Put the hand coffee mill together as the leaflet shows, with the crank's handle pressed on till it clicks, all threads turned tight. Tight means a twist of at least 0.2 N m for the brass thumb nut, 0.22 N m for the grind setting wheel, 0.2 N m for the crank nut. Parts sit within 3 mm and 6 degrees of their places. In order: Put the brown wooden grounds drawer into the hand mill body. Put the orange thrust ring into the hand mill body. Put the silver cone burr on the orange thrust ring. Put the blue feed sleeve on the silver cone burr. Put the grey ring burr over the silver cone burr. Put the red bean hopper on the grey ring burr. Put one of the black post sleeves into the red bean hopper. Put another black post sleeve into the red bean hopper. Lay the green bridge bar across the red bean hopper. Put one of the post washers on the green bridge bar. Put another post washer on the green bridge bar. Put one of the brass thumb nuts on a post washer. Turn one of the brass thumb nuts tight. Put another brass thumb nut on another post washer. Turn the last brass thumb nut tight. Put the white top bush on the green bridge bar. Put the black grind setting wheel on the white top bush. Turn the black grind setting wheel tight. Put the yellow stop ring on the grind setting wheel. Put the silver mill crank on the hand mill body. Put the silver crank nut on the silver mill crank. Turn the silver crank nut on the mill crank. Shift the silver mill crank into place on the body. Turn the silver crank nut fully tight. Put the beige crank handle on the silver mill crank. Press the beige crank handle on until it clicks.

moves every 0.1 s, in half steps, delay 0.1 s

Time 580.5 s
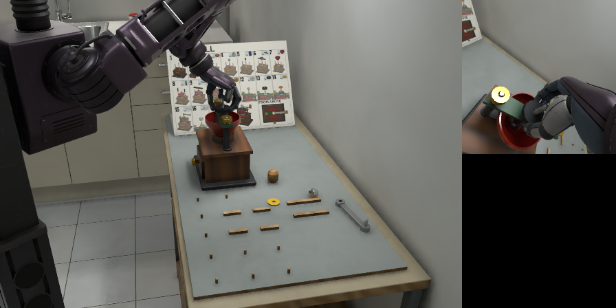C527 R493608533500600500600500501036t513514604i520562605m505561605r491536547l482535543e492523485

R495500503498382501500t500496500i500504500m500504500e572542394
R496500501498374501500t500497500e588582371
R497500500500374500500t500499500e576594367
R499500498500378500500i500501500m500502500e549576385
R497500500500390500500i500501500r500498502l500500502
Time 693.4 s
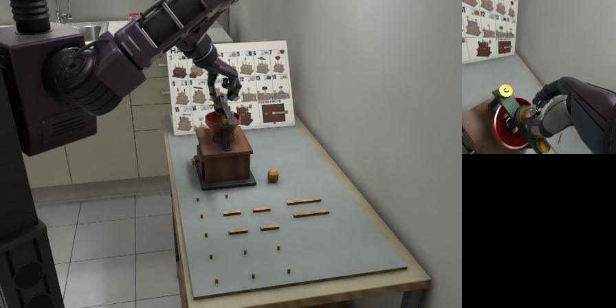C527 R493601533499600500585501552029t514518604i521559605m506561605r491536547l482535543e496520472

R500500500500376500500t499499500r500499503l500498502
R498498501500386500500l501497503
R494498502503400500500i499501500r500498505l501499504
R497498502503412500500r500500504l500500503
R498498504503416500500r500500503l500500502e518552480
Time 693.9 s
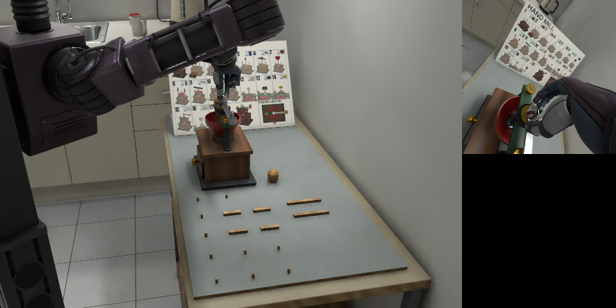C527 R492601533500600499509501600031t513517604i520561605m506561605r491534551l482533547e507533451

R498498504501414502500r500500502l500500501e525582490
R497500500501410502500t500505500i500496500m500495500r500499503l501500502e526600502
R497500500501400502500
R494500499501396502500t500505500i500496500m500495500
R494498502503422500500t500504500i500496500
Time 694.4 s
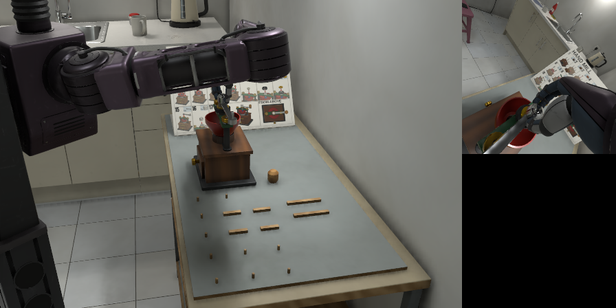C527 R493601533500600499433500574023t513521605i520558605m506557605r491534556l482533550e512552453

R496498501502468499500t500499500i500496500m500501500
R497498500500534497500i500496500
R497500500498586497500t499503499i500499500m500499500e496460452
R499500498499606498500t500509498i500498499m500495499r500500499l500500499e490438451
R500498500502602499500t501514497i499495498m499493498r500500497l500500498
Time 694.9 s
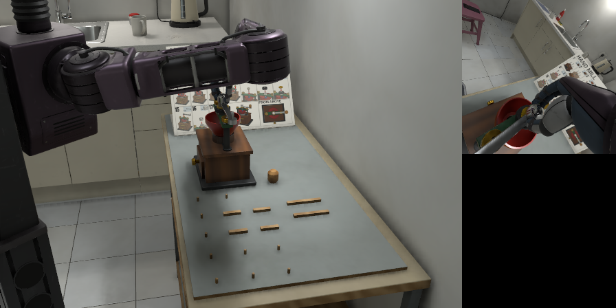C527 R493601533501600499448501585023t512521604i520556606m506557605r491534556l482533550e512551451

R498498501500596500500t502517495i498491497m499491496e490454485
R498500501500596500500t502515496m499491497l501500498e494476499
R498500501500598500500i498490498r500500498l501500498
R500498500502606499500r500500498
R500498500502616499500i499490497r500500498l500500498
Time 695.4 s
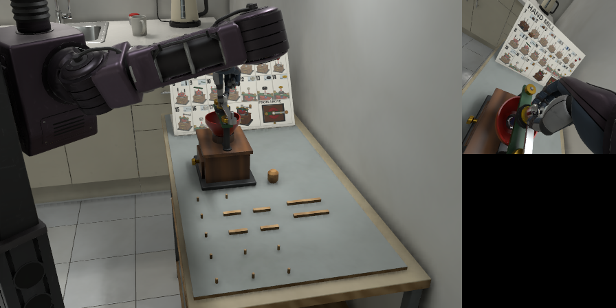C527 R492601533500600499524501597020t513524604i520556605m505556605r492533552l483533547e510541449

R500498500502624499500e476456592
R500498500502626499500t500515496r500500498l500500498e451418615
R500498500500626497500e423394624
R500498497500622497500t500512496i498493498m501495498r500501498l500501498e404400621
R500496497500590497500t500511497i499494499r500501498e420430585
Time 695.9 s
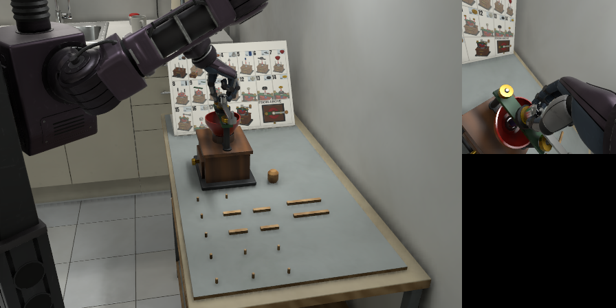C527 R493601534499600500595501531019t513523605i520555605m505555605r492533550l482533544e502528470

R500496497500546497500m500496499
Rt500512497r500501499l500501499
Rm500495498
Rt501515496i498494498r500501499
R499500498500500500500t501517496i498493498r500501499
hold
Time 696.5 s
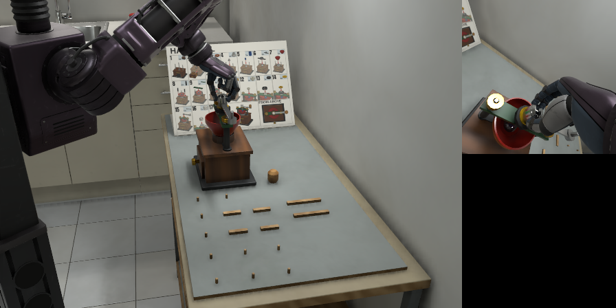C527 R493601534501600500600499501020t513522605i520555605m506554605r492535547l482535543e491519481

Rt501516495
R499498498
Rt500512497i499495499m500496499
R499498498500502500500t500504499i500498499m500499499e496496501
R499498498501496502500t500499500i500501500m500501500e493490497
R500498500500456503500t500497500i500503500m500503500e510490469
R500500500500410503500t500496500i500505500m500506500
R497502500498380501500t500496500i500506500m500506500r500500503l500499503e571540395
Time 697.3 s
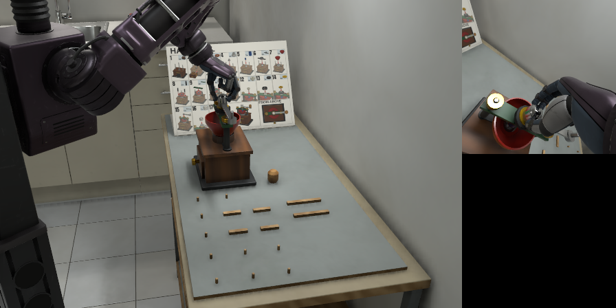C527 R493601534500600500600500508024t513519605i520556606m506556605r492536547l482535542e490518480

R494502499501374502500r500499503e587584376
R496500501501374502500t500499500r500498506l501498505e579596372
R498498501501376502500t500501500r500500503l500499502e553582390
R497498502503386500500r500500503l500500501
R494498502503400500500r500500502l500500501
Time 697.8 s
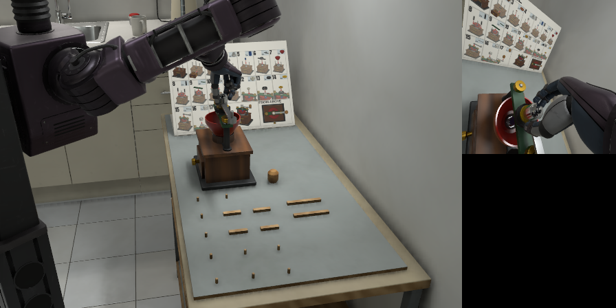C527 R493601533499600498547502588033t513516605i520562606m506562605r492534552l482533547e507533455

R497498502503410500500r500499503e511532470
R498498504501412502500r500500502e517560483
R498498504501410502500r500500501l500500501e523586494
R497500500501404502500t500506500i500494500m499495500l500500502e520590511
R496498498503394500500
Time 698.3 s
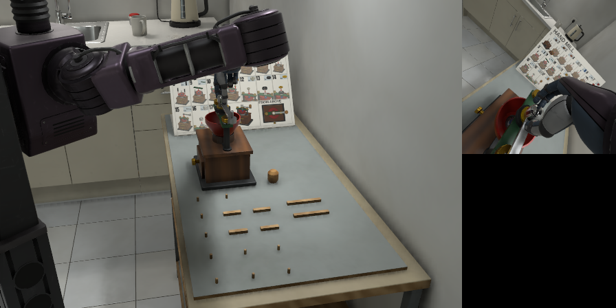C527 R493601534500600499472501596032t513517605i520562606m506562605r492534555l482533548e511545448

R494498499503400500500t499506500i500494500m500495500
R494498502503434500500t499505500i500494500m500495500
R496500501500488500500t499500500i500493500m500501500
R497500500499552498500t499503499i499497500m500499500
R500500500498594497500t500509498i499496499m500497499e496458449
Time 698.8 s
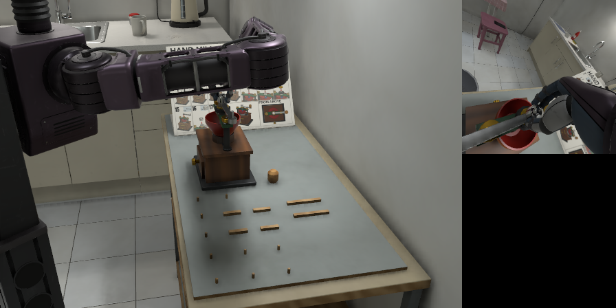C527 R493601534499600500425500567022t513520605i521554606m505557605r492534555l482533550e512554453

R500500500500608497500t501516496i498494498m500493498r500500498l501500498e491440452
R500500500502602499500t503519494i498490496m500491496
R498500501500598500500t503517495i498489496m500491497r500500497
R498500501500596500500l501500498e498490504
R498498501500600500500r500500498
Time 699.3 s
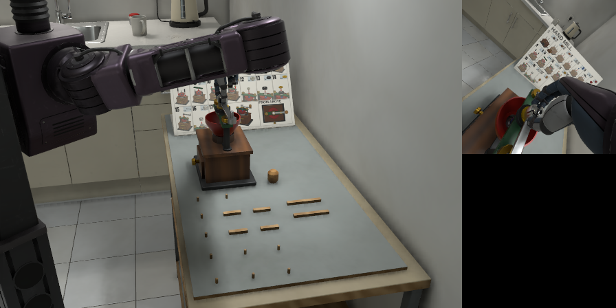C527 R493601533500600499491501600019t512524604i521555606m505556605r492534553l482533548e511544447

R500498500502612499500r500500498l500500498
R500498500502620499500e484462579
R498498501502626499500r500500498l500500498e464422603
R500498500500626497500e439394618
R502498499500626497500t502514496i498491497m499493497r500500498l500501498e416390624
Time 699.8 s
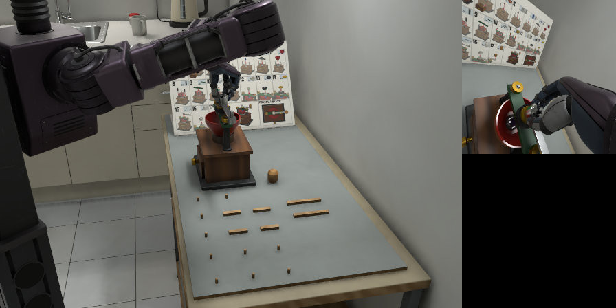C527 R493601534499600500573501568019t513523605i521555606m506556605r492534550l482533545e508538460

R500496497500612497500t502512497i498492498m499495498e408408610
R500496497500572497500r499501498e435444567
R500496497500532500500l500501499
Rt501515495
R500498497500500500500t501517495i498491497m500494498r500501499
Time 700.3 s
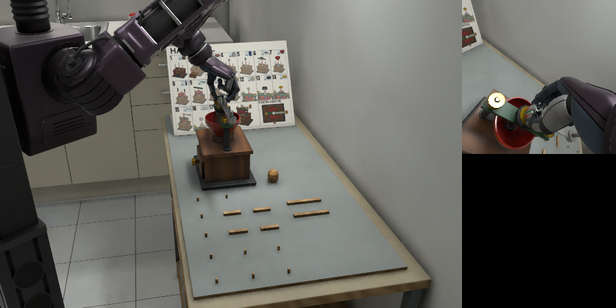C527 R493601534500600500600500502020t514522605i520554606m505555605r492534548l482534543e492520481

Rt501519494i498490497
R497498500500500500500r500501500
Rr500501500
hold
hold
hold
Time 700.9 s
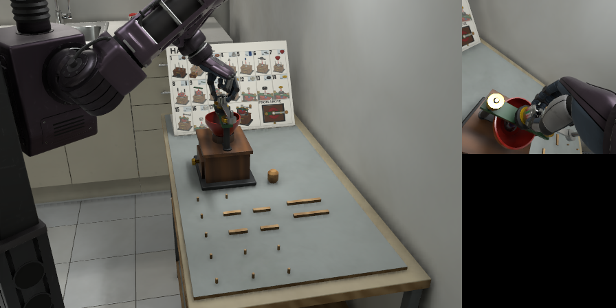C527 R493601534500600500600500501019t514522605i520554606m505554605r492536547l482535543e491520481

R499498498500500500500t500510497i499495498m500497499e496494501
R500498497500496500500t500501500i500499500m500499500e490486500
R500498497500456500500t500498500i500502500m500502500e504484471
R499500498501410502500t500497500i500504500m500505500e536504429
R497500500500380503500t499495499i500509499m500508500r500500501l500500501e574546390
R496502501500372503500i500507500m500506500r500498503l500499503e592588370
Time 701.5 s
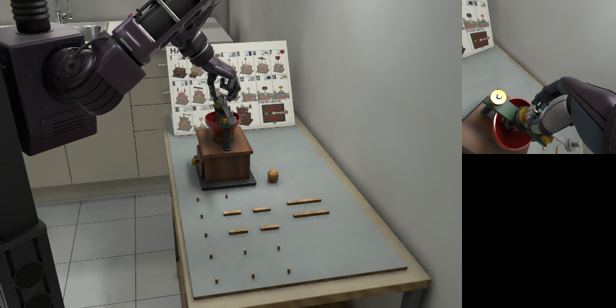C527 R493601534500600499597500525025t514518605i520556606m505556605r492536547l482535543e493518476

R497500502501372502500t499499500i500504500r500498505e574592375
R497500502503374500500t499501500r500499503l500499504
R494498502503386500500m501500500
R494496502503400500500i500499500r500500502l500500502
R497496502503412500500
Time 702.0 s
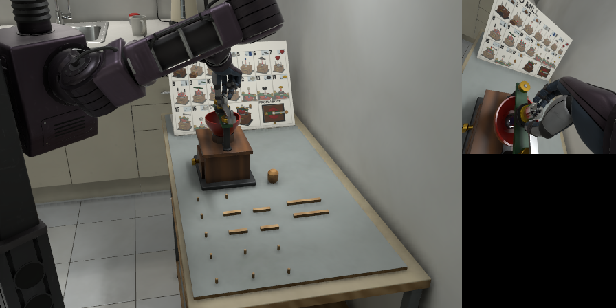C527 R493601533500600498531502595033t513516604i520562605m505562605r492534551l482533547e507533452

R498496504503414500500l500500501e520556479
R497498502501414502500r500500502l500500501e526588489
R497500500501410502500t500505500i500495500m500496500r500500502l501499502e525600504
R496500498501398502500r500500502
R494498499501398502500t500505500i500494500m500496500
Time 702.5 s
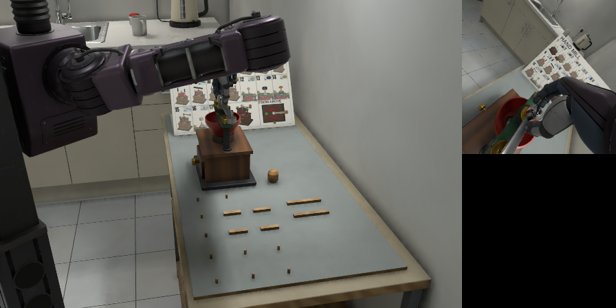C527 R493601534500600499460501592030t513517604i520560605m506561605r492534554l482533549e511547449

R494498502501426502500t500504500i500494500m500496500
R496498501503474500500t500501500i500498500m500501500
R497500500500540497500t500506499i499498499m500499500e499482474
R500500500499588498500t500513496i499495498m499496498r500500497l500500498
R498500501499606498500t501517495i498492497m499493497e491440455
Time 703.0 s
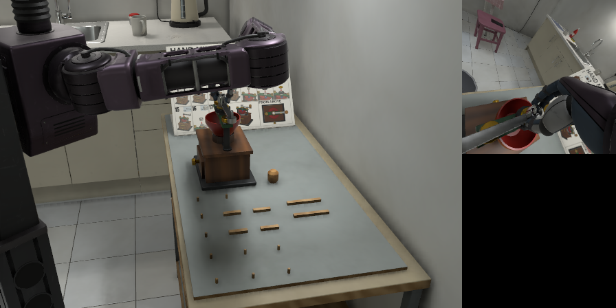C527 R493601533500600499434501576022t513522605i520556606m506557605r492534555l482533550e512551451

R498498501502600499500t502515496l501500498
R498498501502594499500i498490498m500492498r500500498l501501498
R498500501500592500500r500500498e496482498
R500498500500594500500t504515496r500500498l500500498
R501498502500606500500i498491497r500500498l500500498
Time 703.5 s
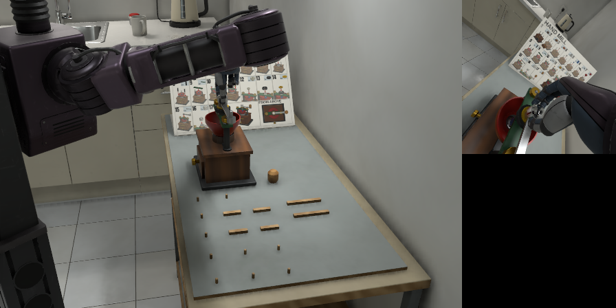C527 R492601533500600499509501600019t510524604i520555606m505556605r492534551l483533547e510542449

R501498502502616499500
R500498500502624499500t506514496r500500498l500500498e475450593
R500498500500626497500e450412613
R502498499499626498500t509515496r500501498l500501499e422390622
R499498498500622497500e404398621
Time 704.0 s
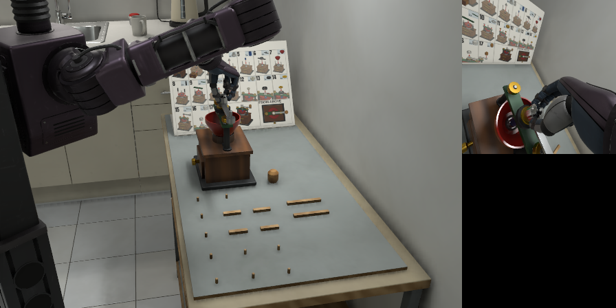C527 R493601533499600500581501559019t508524604i520555605m505555605r492534549l482533544e506534464

R498496501500590497500t511515496i498490497m500497499l500501499e420428588
R496496505500546497500
Rt513514496i498489497m500501501r499501499l500501499
Rt514513496i499490497m500499499
hold
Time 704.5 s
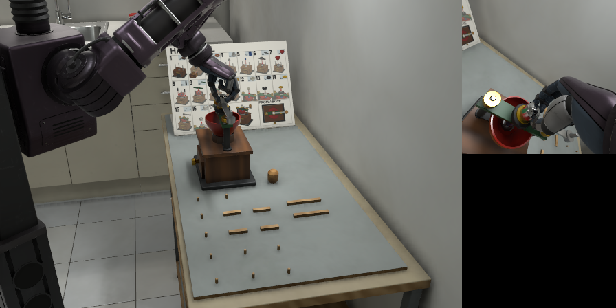C527 R493601532501600500600499502014t507526603i520554605m505550603r492535547l482535543e491520481

R498500504500500500500r500501500
Ri498491497
hold
hold
R496498512502502503500t510510497i499493498
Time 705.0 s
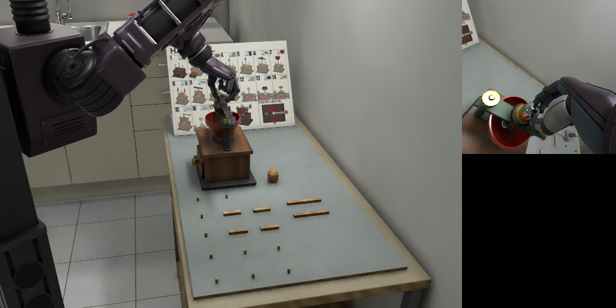C527 R493601531502600499600498502013t509526604i519554605m505549602r491536547l482535543e491520481

R496498515501498504500t503503499i500498499e492492503
R496498515501460504500t500499500i500501500m500501500e504490475
R496498515501414504500t501497500i500503500m500503500e530500435
R494500509501382504500t503496500i500505500m500505500e569540393
R493500505501372504500t506494501i500507500m500509502r500498502l500499503e589584372
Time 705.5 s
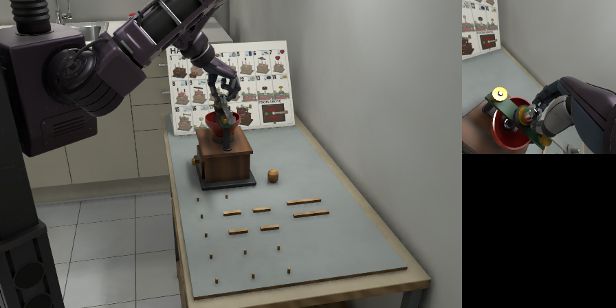C527 R493601533500600499594500535020t506522604i519556605m505553603r491536547l482535543e493519477

R496500501501372502500t507494501i500505500m500510502r500499503e576590374
R498500501501376502500t504497501m501510502r500498506l501498505
R496500501501388502500m500503501l500500503
R494498502501402502500m500499500r500500503l500500502
R497498502501414502500m500497500r500500502l500500501
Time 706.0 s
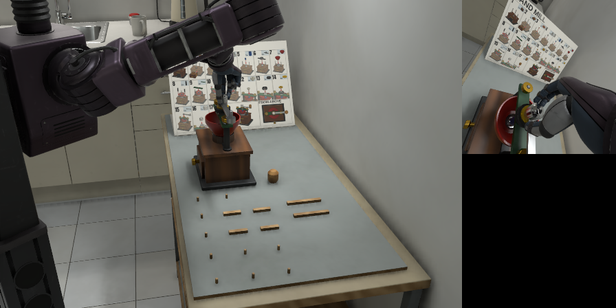C527 R493601533500600499522501598034t512517605i519562605m505564605r492534553l482534548e507533452

R498498504503416500500r500500502l500500501e519556482
R498500504503414500500e526588489
R498500501501408502500t500506500i500495500m500495500l501499502e526600502
R497498500500398500500
R494498499501398502500i500495500m500495500
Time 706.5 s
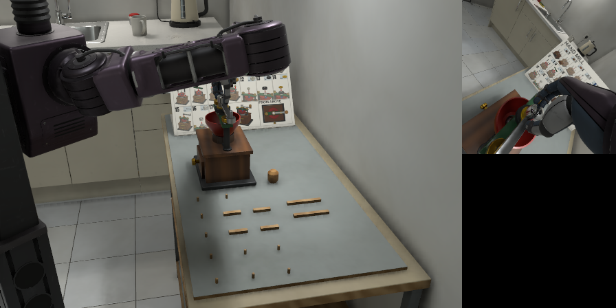C527 R493601534500600499453501588027t512519605i519560605m505559605r492534555l482533550e511547449

R493498500503426500500t500505500i500495500m500495500
R496498501503474500500t500500499i500495500m500495500
R498500501499540498500t500501499i500495500m500501500
R498500501498588497500t500507498i500498499m500498499e496458452
R499500498499606498500t501514497i499496498m500495498r500500498l500500498
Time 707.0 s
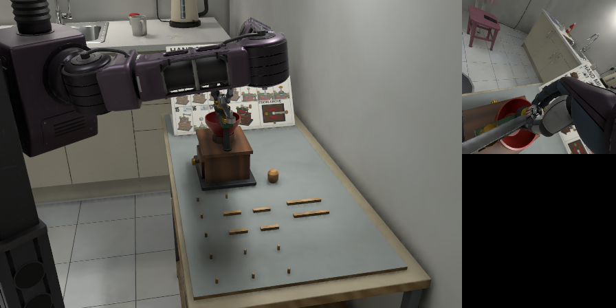C527 R493601534500600499441501581022t512520604i520555606m505556605r492534555l482533550e512551451

R499498498502602499500t502519495i499493497m500491496e487434470
R497498500500594500500t503515496m500492497r500500497l501500498e489452488
R498498501500594500500t506512497i499493498m499492497l501500498e494474502
R498498501500598500500t508514497i498492498m499491497r500500498
R497498500502608499500t510516496m499491497r500500498l500500498
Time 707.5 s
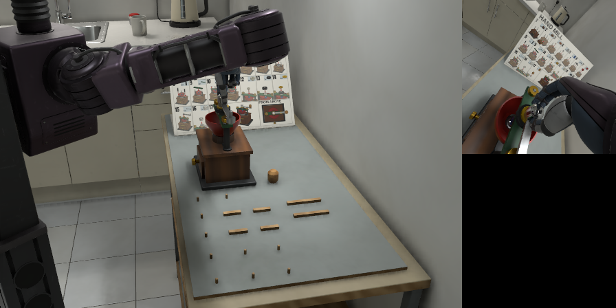C527 R493601534500600499509501600018t507524604i521555605m505555605r492534552l483533547e510542448

R497498500500620497500t512516496i498491498r500500498l500500498e491480567
R494498502500626497500t512515496i498489497r500500498e474452599
R492498503499628498500t512514496m500494498r500500498l500500498e447414620
R491496504499624498500e420394626
R491496504499620498500t515513496i498489496m500498499r500501498l500501499e400398623
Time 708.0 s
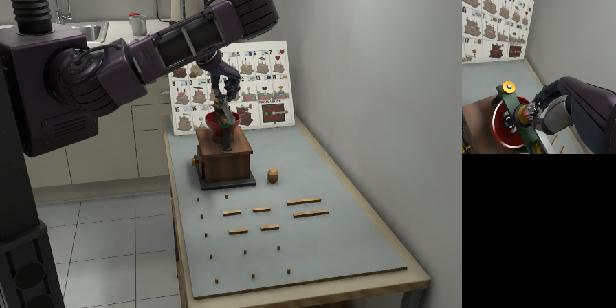C527 R494602533499600500588501548011t505528603i520554605m505549603r492533549l482533545e505533464

R491494508499586496500t509513497i499491498m500497499l500501499e421434586
R492494510500544497500e456468545
Ri499491498r500501499l500501499
Rt511510497i498489497m500496499
hold
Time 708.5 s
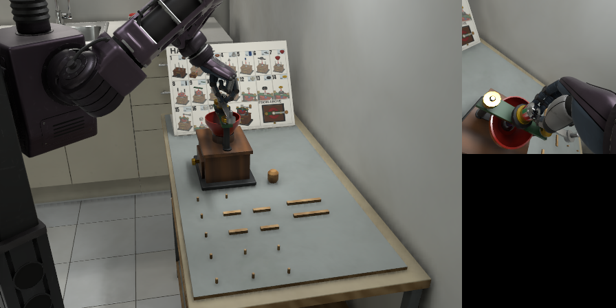C527 R493601532500600500600500502004t503533602i520553606m505546603r492535547l482534543e491519481

Rt511511497r499501499l500501500
hold
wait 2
R497500502500500500500
hold
Rt510511497i499489497m500497499
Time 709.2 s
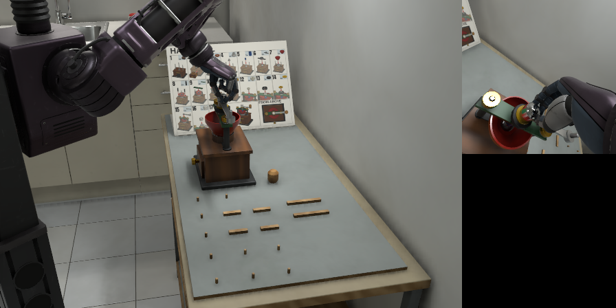C527 R493601532501600501600499502003t504533602i520553606m505545603r491536547l482535543e491519481

hold
hold
R498500501500500500500
hold
R497500502
Rt508510497i497490497m499497499
